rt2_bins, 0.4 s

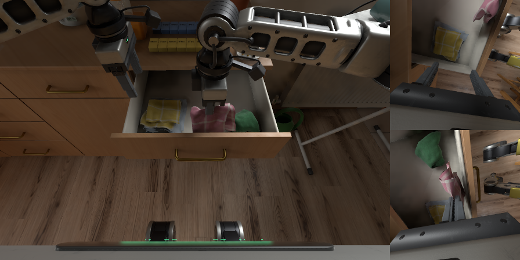R 413 -37 827, 0 0 -100, -100 -2 0, 3. L 469 152 871, 1 -9 -100, -100 -1 -1, 76. Base. Head 0 57. Camera 110 0 1197, 54 0 -84, 0 -100 0

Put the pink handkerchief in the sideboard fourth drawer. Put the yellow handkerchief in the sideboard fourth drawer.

0 130 132 118 128 128 126 246 128 128 128 128 128 128 80 128 128 128 128 128
